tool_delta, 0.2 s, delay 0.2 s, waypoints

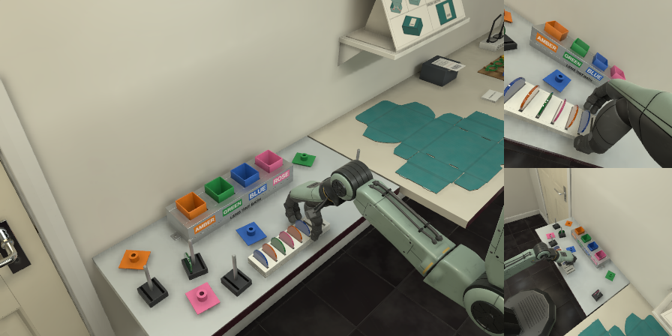R 110 800 768, 0 100 0, -52 0 85, 62, tips 19 15 149, 31 96 150, 8 97 150, -13 49 80. Base. Camera 843, -2 62 79, 100 4 0

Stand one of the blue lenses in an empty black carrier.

R500500500500500501478t500512499i500488500m500488500r500500499 B500500500
